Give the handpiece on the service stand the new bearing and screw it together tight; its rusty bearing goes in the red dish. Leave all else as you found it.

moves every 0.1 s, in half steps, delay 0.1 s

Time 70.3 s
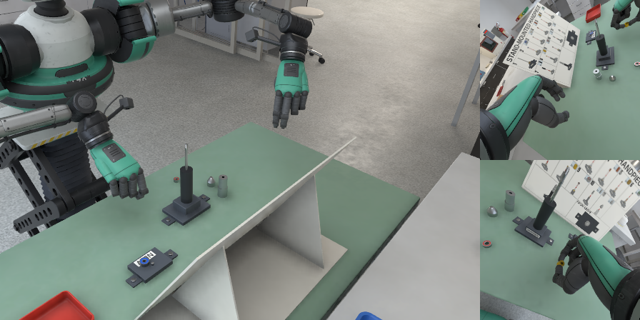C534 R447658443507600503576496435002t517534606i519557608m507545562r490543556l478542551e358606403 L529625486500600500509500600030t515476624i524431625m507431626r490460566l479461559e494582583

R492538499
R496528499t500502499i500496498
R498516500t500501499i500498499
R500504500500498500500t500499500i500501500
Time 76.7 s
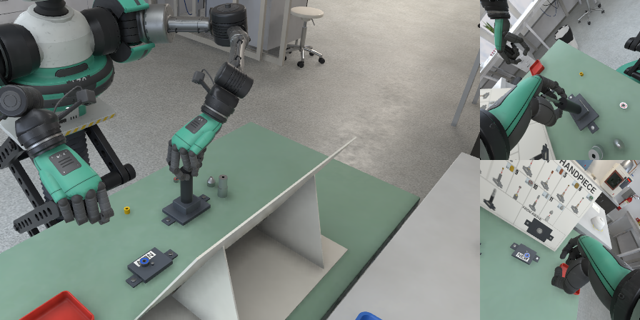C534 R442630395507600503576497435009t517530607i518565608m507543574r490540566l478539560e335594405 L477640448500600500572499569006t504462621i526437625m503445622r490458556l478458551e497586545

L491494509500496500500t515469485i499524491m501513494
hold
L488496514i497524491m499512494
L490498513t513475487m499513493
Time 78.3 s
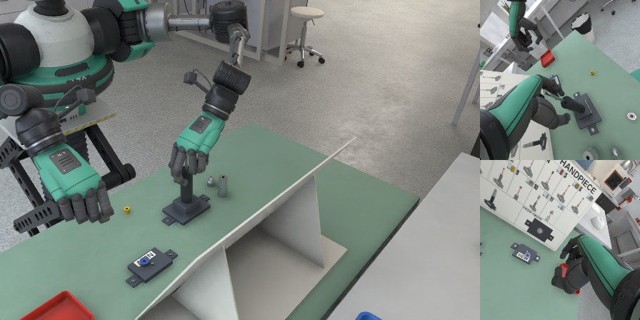C534 R442630396507600503576496435009t517530607i518565608m507543574r490540566l478539560e335594405 L479640446499600500563501578040t515481625i524426626m506426625r490460566l479461560e497586546

L488498516
L495498507
hold
hold
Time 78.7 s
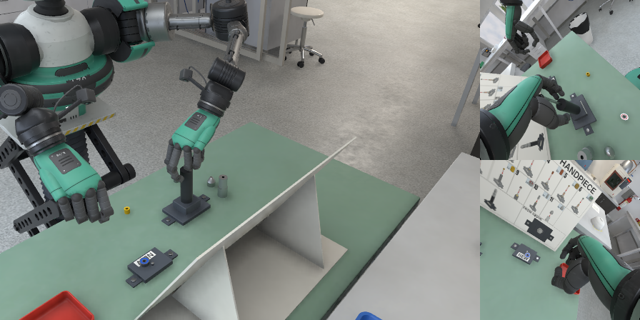C534 R442630396507600503576496435009t517530607i518565608m507543574r490540566l478539560e335594405 L477639449500600500564500577040t515481625i524426626m506426625r490460566l479461560e497585548

L500500500
Le500496498
hold
hold
hold
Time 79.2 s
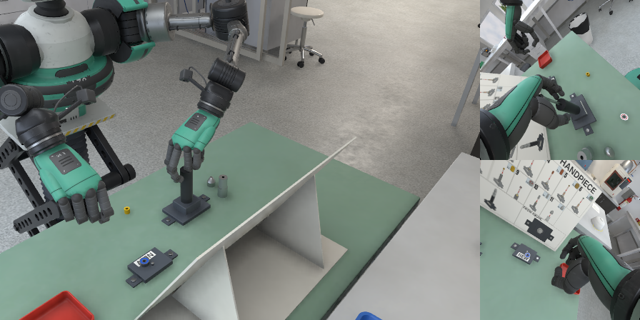C534 R442630396507600503576496435009t517530607i518565608m507543574r490540566l478539560e335595405 L477640449500600500564500577040t515481625i524426626m506426625r490460566l479461560e497585548

hold
L500500500500550500500t500497500i500502500m500501500
L500500500500598498500t500491498i500505499m500504499r500500499l500500499e486530423
L500502498500620500500t500496500i500502500m500502500r500499500l501500500
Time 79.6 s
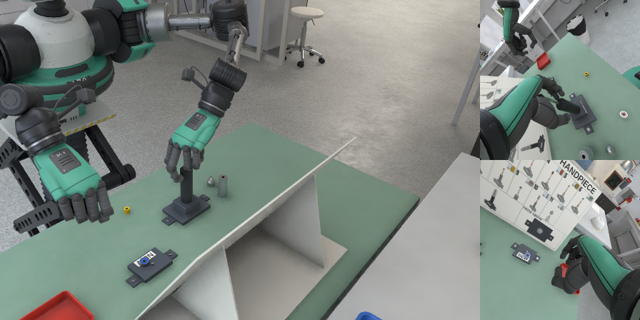C534 R442629396507600503576496435009t517530607i518565608m507543574r490540566l478539560e335595405 L477639449500600500580499560038t515479625i524427626m506426625r490460566l479461560e496588541

L498500498500622500500t500501500i500499500r500500501
L496502500500622500500r500500501e445508382
L498498500500614498500t500499500i500503500m500502500
L498496500502572500500t500496500i500505500m500505500
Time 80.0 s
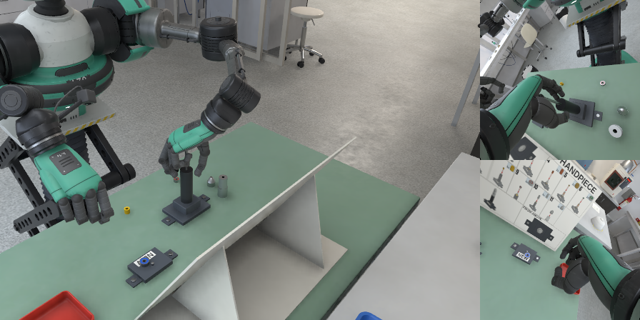C534 R442630396507600503576497435009t517530607i518565608m507543574r490540566l478539560e335594405 L477640449500600499599500486035t515478624i524428625m506428625r490460566l479461560e489591523

Lt500495500i500505500
Lt500496500i500505500m500505500
L500500502500502498500t500501500i500505500m500505500
Li500505500m500505500
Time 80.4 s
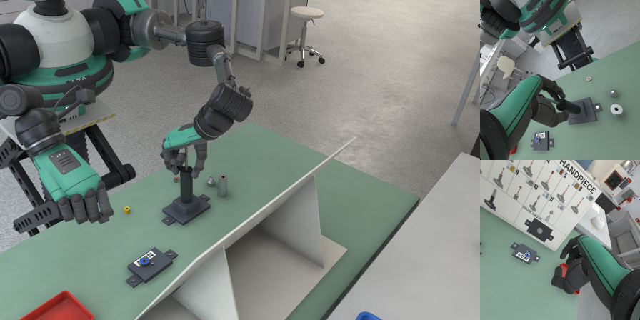C534 R442630396507600503576496435009t517530607i518565608m507543574r490540566l478539560e335594405 L477640449499600500590501456026t515474624i524433625m506433625r490460566l479461560e483591515

Lm501500500
Lt502481495i499508497m500507496r500500498l500500499
Lt504463486i497516493m499516492r500500497l500500497
Lt506453476i496523490m498522489r500500497
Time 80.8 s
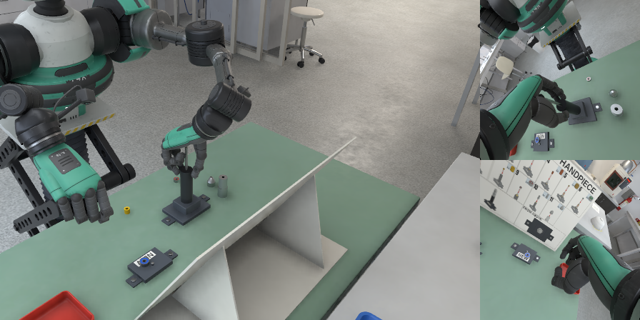C534 R442630396507600503576496435009t517530607i518565608m507543574r490540566l478539560e335594405 L477640449500600500590500456021t515473624i524437625m506437624r490460565l479461559e483591515

Li496524489r500500497l501500497
Li496525489r500500497
Lt507456476i496526488r500500497l501499498
Li493524489r500500497l500500498
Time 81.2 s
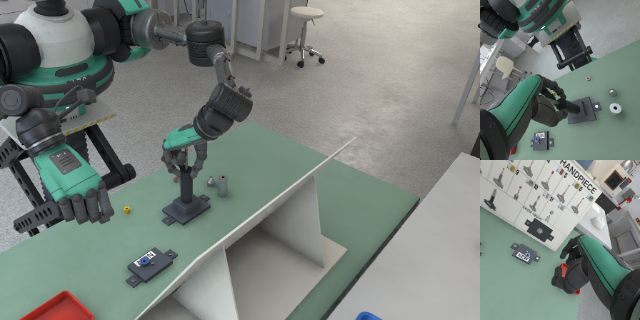C534 R442630396507600503576496435009t517530607i518565608m507543574r490540566l478539560e335594405 L477640448500600500590500456015t514470623i528439625m500441623r490460561l480461556e483591515

hold
L496498500500498500500i493524489m505518490r500499497l500500498
L496498500500484500500i489518491m505520489
L496498502500470500500
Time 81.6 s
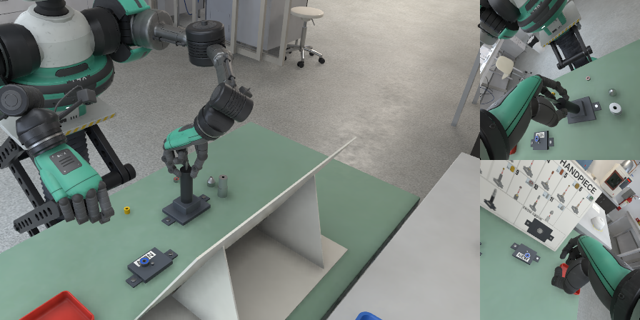C534 R442630395507600503576497435009t517530607i518565608m507543574r490540566l478539560e335594405 L477640448500600500590500456013t515469623i531443624m502439624r491460559l479461553e483591515

L499498508502462500500i487525488m499520489r499499499l500499499
L501498508500460500500e525494541
L499498506500458500500
L498500500500454500500t512457477i495527488m501523488r500499499l500499499
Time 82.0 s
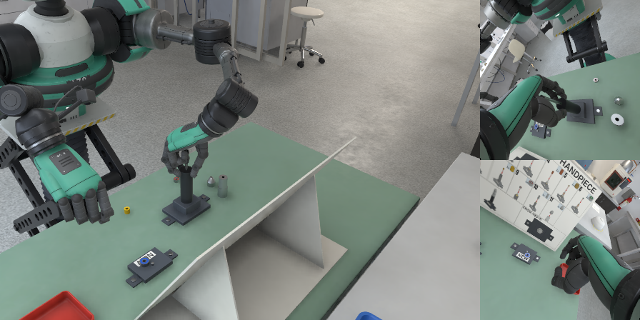C534 R442630396507600503576496435009t517530607i518565608m507543574r490540566l478539560e335594405 L477640449500600500599500484017t509469623i524438625m503437625r490459557l479460552e489591523

L500498498500426500500
L500498498500396500500t517457477i496526488r500499499l500499499e539482602
L502498504500380500500t517456476m498521489r500499499
L503498508500386502500
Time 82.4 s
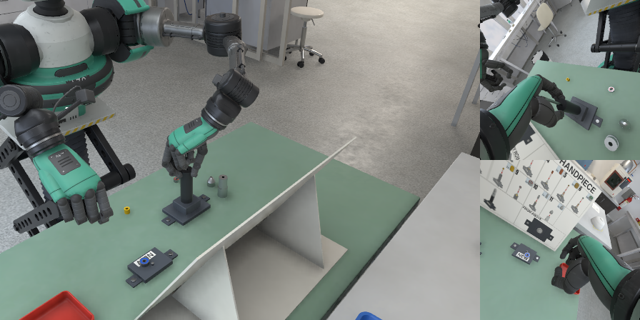C534 R442630395507600503576496435009t517530607i518565608m507543574r490540566l478539560e335594405 L476640448501600500595499532015t505468622i522438625m508439624r490458556l478459551e494589535

L499496508498428502500t517462479i496523490e510476561
Lt517465480i494528487m503510495e501482526
L493496509500496500500i492527488m503511495
Lt517466480i490526489m503512494
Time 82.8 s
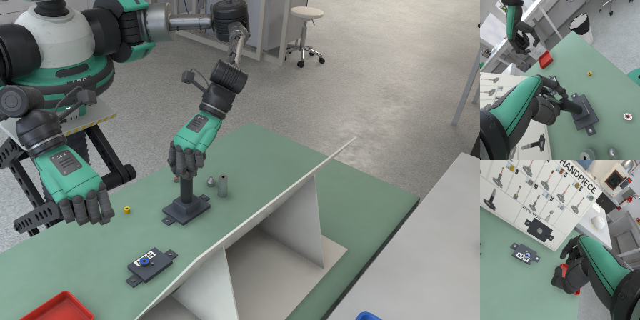C534 R442630395507600503576497435009t517530607i518565608m507543574r490540566l478539560e335594405 L477640447500600500564500577000t503457619i529439625m502450620r490457556l478458551e497585548

L497498508t518466481i493526489m503513493
L502500502t515477490i497519493m502507497r500501502l500501501
L506500497t512502502i498502498m502492502r500502506l501502506
L508502499t506527506i498489499m502481502r500503507l501502505
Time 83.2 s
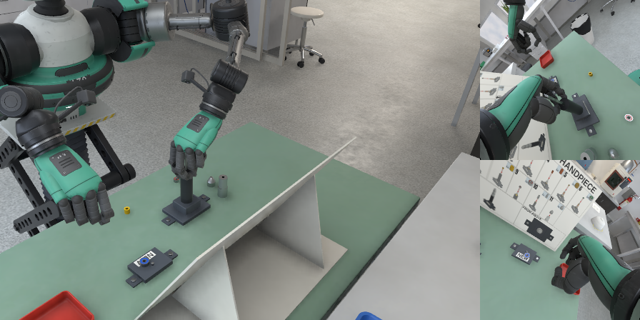C534 R442630395507600503576497435009t517530607i518565608m507543574r490540566l478539560e335594405 L477640447499600500563501577000t505451618i526440626m504446623r490458556l478459551e497585547

Lt506530506i501485500m501483501r500501507
Lt507535506i500487500m501488501l500500502
L507504511t509538506i500495500r500500502
Lt510540505r500500502l500500502
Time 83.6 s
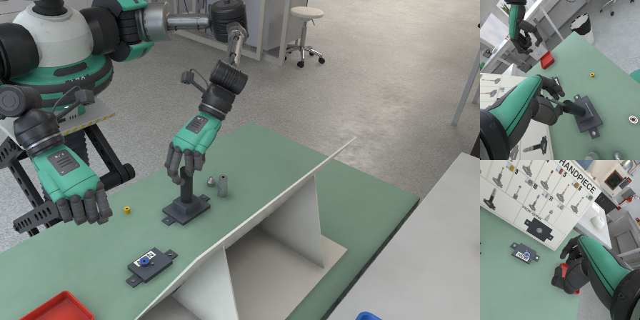C534 R442630395507600503576496435009t517530607i518565608m507543574r490540566l478539560e335594405 L477639445499600499564501577016t511458619i524426625m506427625r490460564l479461556e497585545

Lt511533502
Lt500501500l500500502
L498500498t496487500
L491498505t495485500
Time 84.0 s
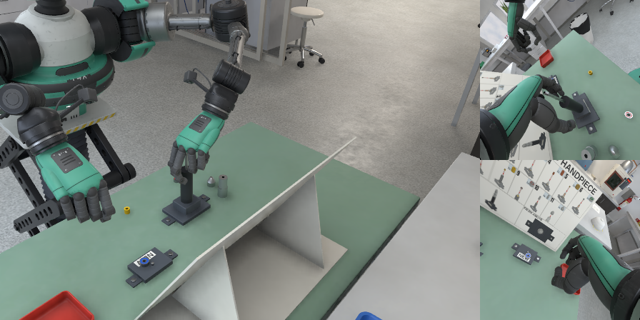C534 R442630396507600503576496436009t517530607i518565608m507543574r490540566l478539560e335594405 L479640447500600500564500577056t520496624i524425625m506426625r490460566l478461558e497585547

L486498514t497491500
L492496513l501500500
hold
Lt500499500
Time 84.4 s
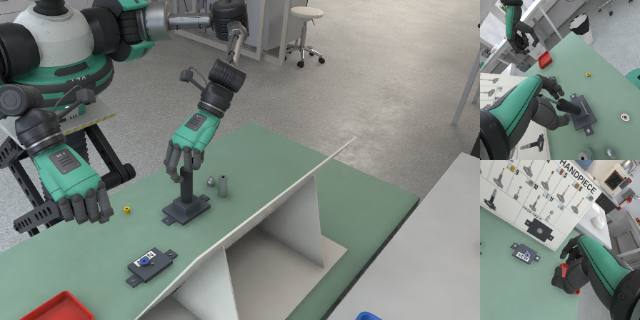C534 R442630396507600503576496435009t517530607i518565608m507543574r490540566l478539560e335594405 L477639449500600500564500577041t515481624i524425625m506426625r490460566l479461559e497585548

hold
L498500500
hold
L500500502500508500500t500498500i500502500m500501500
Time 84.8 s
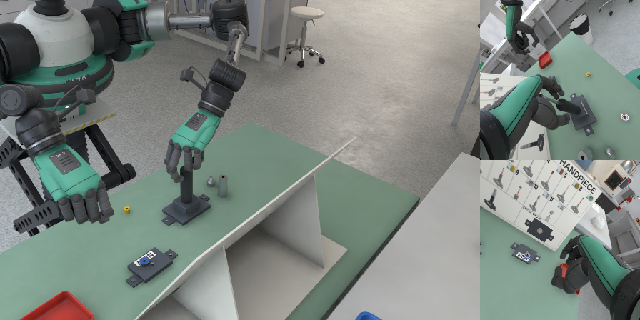C534 R442630396507600503576496435009t517530607i518565608m507543574r490540566l478539560e335594405 L477640448500600500564500577040t515481624i524425625m506426625r490460566l479461559e497585548

L502500500500548498500t500496500i500501500m500502500r500500499
L500500498500594498500t501485497i499506499m500507498r500500497l500500498e487526425
L500500498500616500500t500497500i500501500m500502500r500500499l500501500
L498500498500620500500t500504501m500499501r500500501l500500501
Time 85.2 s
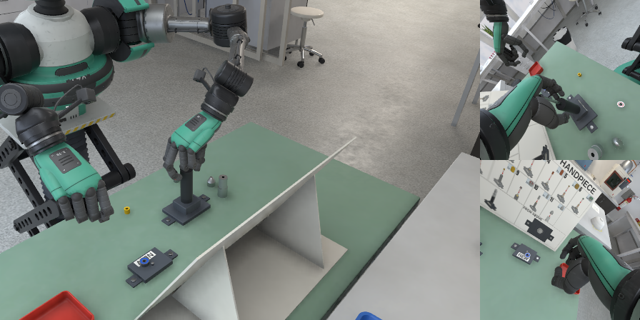C534 R442630396507600503576496435009t517530607i518565608m507543574r490540566l478539560e335595405 L477640449501600500591500540028t516472623i523429624m506430624r490460565l479461558e494590535

L498500498500622498500t499508501i500498501m500497501e443508382
L496500500502614498500t500500501i500501500m500502500
L496496500502570498500t500495500i500504500m500505500
Li500504500
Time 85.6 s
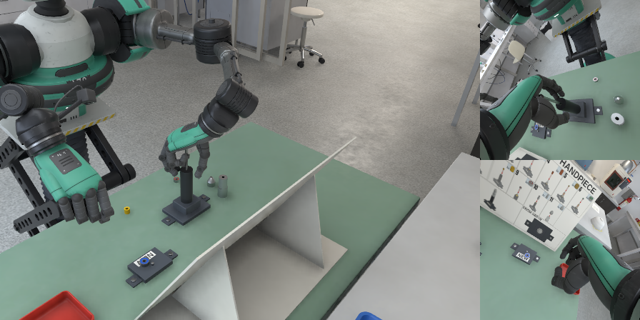C534 R442630396507600503576496435009t517530607i518565608m507543574r490540566l478539560e335594405 L477640448499600499594500466035t515478624i524428625m506429625r490460566l479461560e485591518

L504498503502504498500t500494500i500504500m500505500
L502500504t500500499i500504500m500505500
L500500500500502500500t500501500i500504500m500505500
Li500504501m500499500
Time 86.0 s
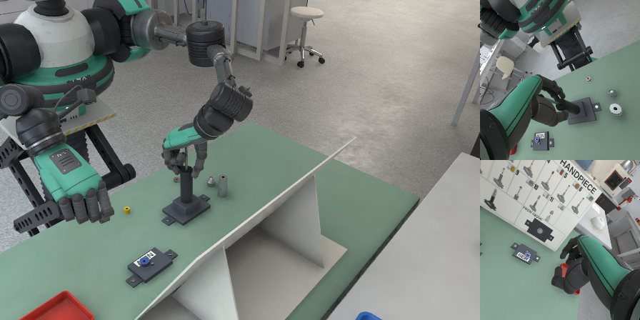C534 R442630396507600503576496435009t517530607i518565608m507543574r490540566l478539560e335594405 L477640449500600500590500456025t515474625i524433625m506434626r490460566l479461560e483591515

Li500504500
Lt501490498i499504499m500506498
Lt503474491i498511495m499515494r500500497l500500498
Lt503473490i498512495m499515494
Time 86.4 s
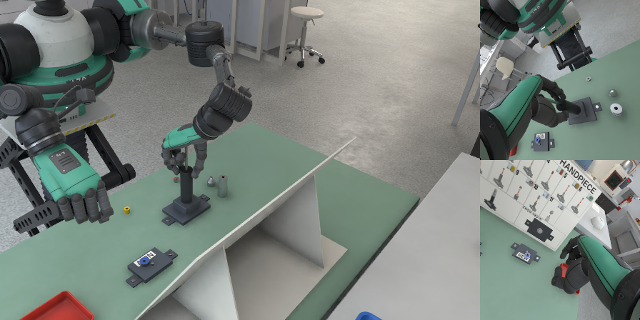C534 R442630396507600503576496435009t517530607i518565608m507543574r490540566l478539560e335594405 L477640449500600500589500455023t515474624i524436626m506435625r490460566l479461560e483591514

Lt503472490i498514495m499515494r500500497l501500497
Lt503468487i498516494m499517492r500500497
Lt503466485i497518493m499519491r500500497l501499498
Li497517494r500500497l500500498
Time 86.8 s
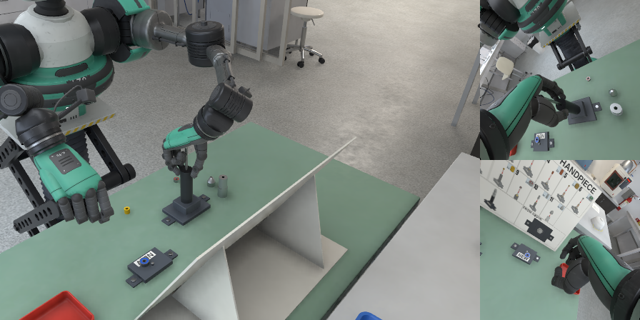C534 R442630396507600503576496435009t517530607i518565608m507543574r490540566l478539560e335594405 L477640449500600500589500455020t515471624i524437625m506437625r490460562l479461557e483591514

L498498500500498500500r500500497l500500498
L498498500500484500500l500500498
L498498500500468500500m501517492r500499497l500499498
L500498500500460500500e523494535
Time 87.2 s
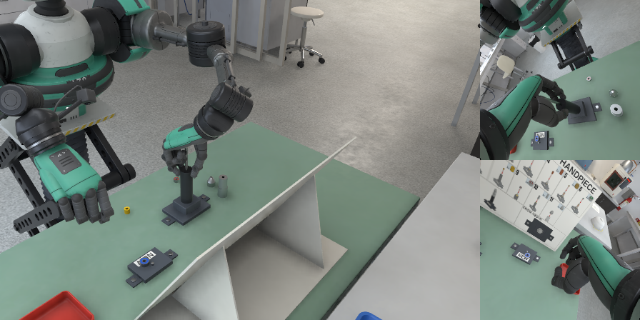C534 R442630396507600503576496435009t517530607i518565608m507543574r490540566l478539560e335594405 L477640449500600500593500463019t515471624i524437625m504438625r491460559l479460554e485592517

L500498500500460500500
L500498502500460500500r499499499l500499498
L500498500500454500500
L500498500500426500500e535494570
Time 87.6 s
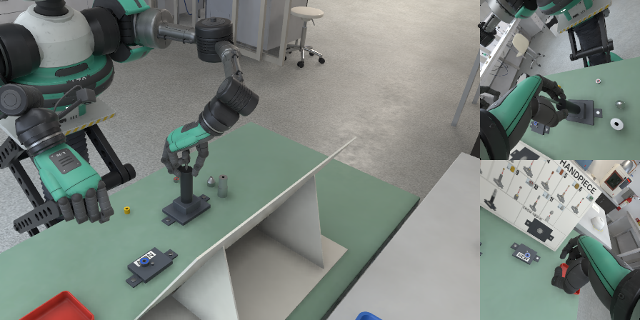C534 R442630396507600503576496435009t517530607i518565608m507543574r490540566l478539560e335594405 L477640449500600500599500488019t515471624i524437625m505437625r490459557l479459552e489591523

L500498502498398500500r500498499
L500498502498382500500t503464483i496519492m500519490e534474611
L500498502498388502500t504460480i496521491m500521489
L500498500498430502500t506456476i496524490m499524487
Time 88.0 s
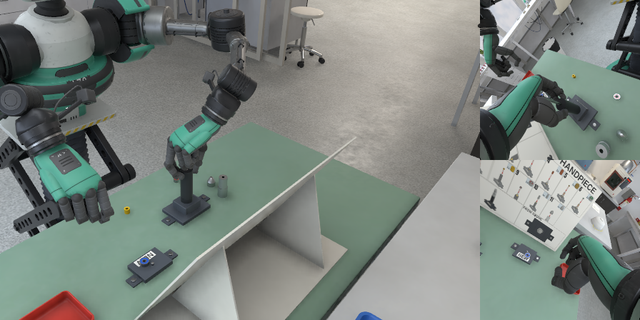C534 R442630396507600503576496435009t517530607i518565608m507543574r490540566l478539560e335594405 L477640449501600500579499562019t514471624i524437625m507437625r490457556l478458551e497586546

L500498500498474502500t508454474i496524489m496526486
Li495522490
Lt510460479i493517492m497523487
L500498500502494500500t509466485i493513495m498519491r500500499e498488500
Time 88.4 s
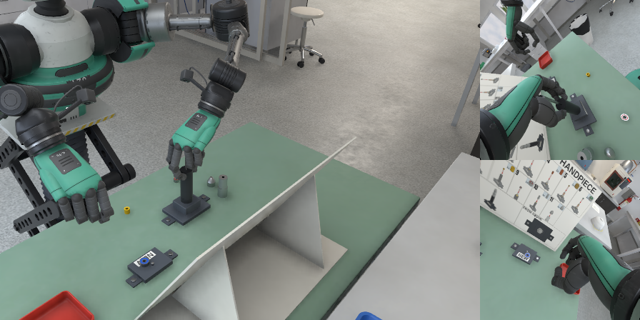C534 R442630396507600503576496435009t517530607i518565608m507543574r490540566l478539560e335595405 L477640449499600499564501577017t511470623i528440624m508436625r490457556l478458551e497585549

L500498500502464500500t509474490i494510496m497516493l500499499e496466517
Re502502500 L500498500500434498500t509480493i496509497m497513494e489438528
L500498500500420500500t507483495i497507498m498511496
L498498500500422502500t503483495i497509497l500500501
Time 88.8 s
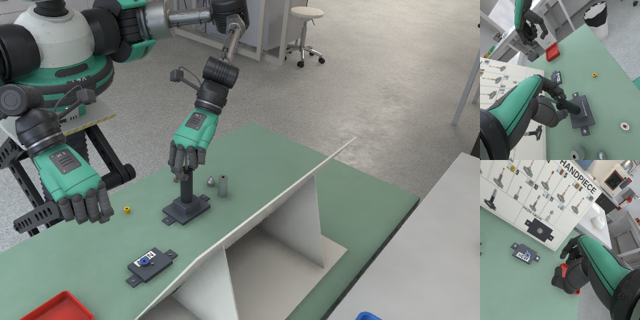C534 R442630396507600503576496435009t517530607i518565608m507543574r490540566l478539560e335595405 L477640449500600500543500590020t515471624i525437625m506437625r490457555l478458550e497579552

L498498500500424502500r500500501e465414494
L498498502500426500500t500481494i498510497e466430482
L498500502502422500500e483472478
L498500500502416500500t500483495i499509497m500509496e502514469
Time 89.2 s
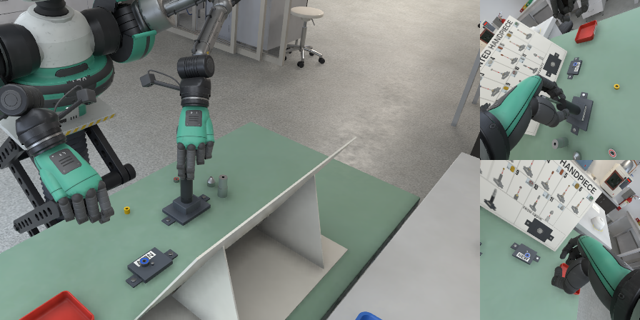C534 R442630396507600503576497435009t517530607i518565608m507543574r490540566l478539560e335595405 L477640448500600500481500598020t516472624i523436625m505437625r490457556l478458551e490562550

L498500500502410500500e503520455
L498500500502398500500t501484496
L498500500502384500500i499508498
L498500500502378500500e453488397
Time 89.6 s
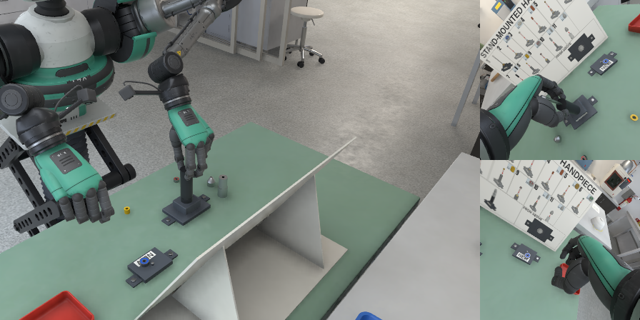C534 R442630396507600503576496435009t517530607i518565608m507543574r490540566l478539560e335595405 L477640448500600499429500570020t516472624i524437625m505437625r490457556l478458551e489564542

L498500500502378500500t500484495
L498500500502378500500e452514405
L498500500502378502500t501489497i499505498m500506497
L498500500502376502500t501496499i500501499m500502499e458538421
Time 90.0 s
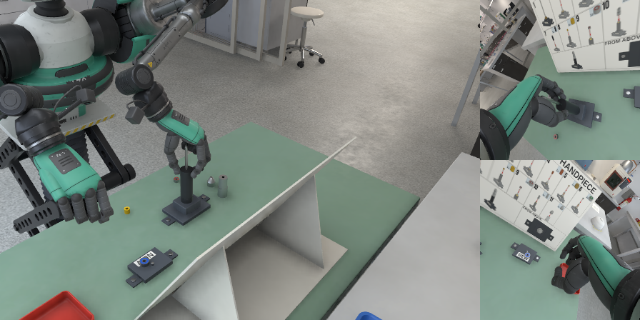C534 R442630396507600503576496435009t517530607i518565608m507543574r490540566l478539560e335595405 L477639448500600499402500478020t514473624i524437625m505437625r490457556l478458551e477566518

L496500500502376502500t502500500i500499500m500499500
Re498500500 L496500500502378502500t502501500i500498500m500499500e483572446
L498500500502402504500t502502500i500497500m500499500
L498502502502488504500t500503500i500497500m500499499
